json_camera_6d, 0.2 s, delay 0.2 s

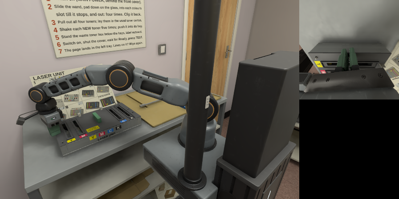R -423 144 758, 4 91 40, -73 -25 64, 8. Base. Camera 495, -4 -91 -40
{"arm": {"position": [-0.423, 0.144, 0.758], "rotation": [-0.683, 0.320, -0.657, -0.730, -0.250, 0.636], "gripper": 0.008}, "base": [0.000, 0.000, 0.000]}

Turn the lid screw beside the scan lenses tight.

{"arm": {"position": [-0.428, 0.139, 0.769], "rotation": [-0.991, -0.022, 0.134, 0.132, -0.406, 0.904], "gripper": 0.000}, "base": [0.000, 0.000, 0.000]}
